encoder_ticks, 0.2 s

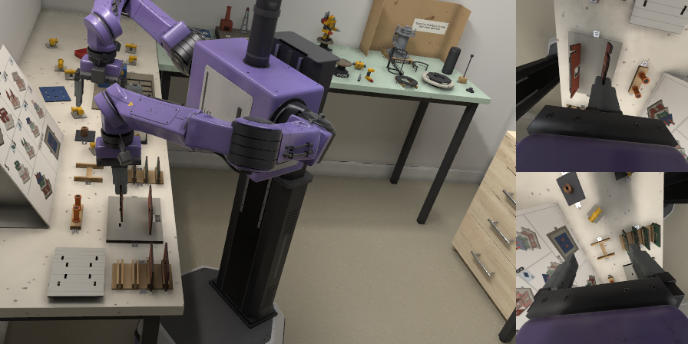R joints 144 70 54 135 -32 -110 42, 348 -237 181, 0 0 -100, -80 61 0, 94. L joints 111 24 74 103 -38 -100 -13, 424 35 113, -9 5 -99, 88 -47 -11, 3. Torso joints 675. Base. Camera 949 954 863, -61 -59 -53, -76 62 19
3689,2844,2663,3585,1689,802,2526,94,3306,2316,2884,3223,1614,916,1901,3,675,0,0,2048

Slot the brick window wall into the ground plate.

3690,2843,2664,3584,1690,802,2526,94,3279,2283,2874,3217,1582,951,1911,0,674,0,0,2048
